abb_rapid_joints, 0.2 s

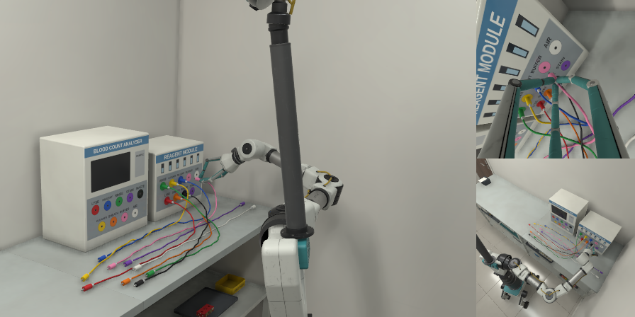R joints 94 113 -71 81 -79 50 -15, 477 -810 1052, 76 -29 -58, -55 19 -81, 5, tips 0 -8 198, 8 4 199, -8 4 199. Torso joints 222. Base. Camera -2 1280 1660, 15 -96 -23, -98 -17 6
MoveAbsJ [94.0,113.4,-71.4,81.4,-78.7,50.2,-14.8], vmax, fine, tool0;
g_MoveTo 4.7;
Set_thumb [0.0,-8.4,198.0];
Set_index [8.1,4.1,198.7];
Set_middle [-7.9,3.8,198.8];
Set_torso [222.1];
Set_base [0.0,0.0,0.0];

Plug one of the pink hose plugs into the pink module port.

MoveAbsJ [92.9,110.5,-69.8,78.5,-79.8,51.1,-15.6], vmax, fine, tool0;
g_MoveTo 0.0;
Set_thumb [0.0,0.1,195.1];
Set_index [-4.7,-2.7,192.9];
Set_middle [4.8,-2.9,193.1];
